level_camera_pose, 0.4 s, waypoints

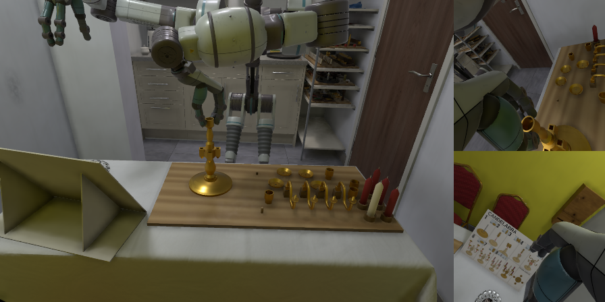R -470 78 901, 0 100 0, -16 0 -99, 119, tips 21 -14 152, 30 130 154, 6 130 155. L -54 309 816, 0 100 -1, -74 0 -67, 23, tips 21 -36 152, 34 -81 154, 8 -79 154. Base. Camera 565, 1 46 89, 100 -1 0
R383519475500600500484500401119t500500500i500500500m500500500 L487577454500600499426500433023t500500500i500500500m500500500 B500500500

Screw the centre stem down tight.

L487577453501600499503499400029t500502500i500498500m500497500
